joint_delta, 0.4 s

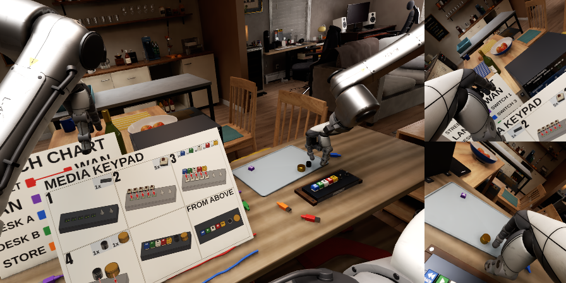R joints 127 62 -122 120 -104 48 -94, 550 -154 73, -1 0 -100, 100 4 -1, 15, tips 15 29 135, 16 73 136, 7 47 74, -11 44 68. L joints 62 91 -13 111 92 -100 38, 534 453 333, 0 0 -100, -100 0 0, 104, tips 9 10 133, 25 -112 135, 7 -113 135, -11 -113 131. Torso joints 540. Base. Camera -8 359 516, 86 -26 -43, -34 -93 -13

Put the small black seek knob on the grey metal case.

R450501483396520445399501t500500500i500499500m500499503r500500502 L499501501500501500500500 B500500500
